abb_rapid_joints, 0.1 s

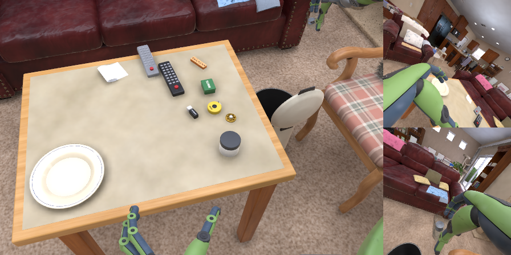R joints 17 28 -42 94 140 4 -130, 538 -801 866, 19 -17 -97, 53 -81 24, 68, tips 15 -3 145, 23 81 144, 6 79 144. L joints -5 -1 0 147 -10 -34 61, 541 129 1032, 51 -78 -37, -84 -54 0, 118, tips 15 27 141, 23 -110 144, 6 -110 144. Torso joints 353. Camera 411 296 1564, 30 -51 -80, -86 -51 0
T_ROB_R: MoveAbsJ [16.9,27.9,-41.7,94.1,139.8,4.4,-129.5], vmax, fine, tool0;
T_ROB_R: g_MoveTo 67.7;
T_ROB_R: Set_thumb [15.5,-2.9,144.7];
T_ROB_R: Set_index [23.1,80.9,144.0];
T_ROB_R: Set_middle [6.0,78.8,144.1];
T_ROB_L: MoveAbsJ [-5.3,-0.7,-0.2,146.9,-9.5,-34.3,61.4], vmax, fine, tool0;
T_ROB_L: g_MoveTo 118.1;
T_ROB_L: Set_thumb [15.1,27.5,140.9];
T_ROB_L: Set_index [23.2,-110.2,143.8];
T_ROB_L: Set_middle [6.1,-110.3,143.7];
Set_torso [353.5];

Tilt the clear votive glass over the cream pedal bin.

T_ROB_R: MoveAbsJ [13.3,35.1,-47.6,91.2,137.4,1.9,-131.3], vmax, fine, tool0;
T_ROB_R: g_MoveTo 52.5;
T_ROB_R: Set_thumb [16.2,10.0,147.0];
T_ROB_R: Set_index [21.9,68.5,141.9];
T_ROB_R: Set_middle [6.0,73.0,142.9];
T_ROB_L: MoveAbsJ [-5.3,-0.7,-0.2,146.9,-9.6,-34.3,61.5], vmax, fine, tool0;
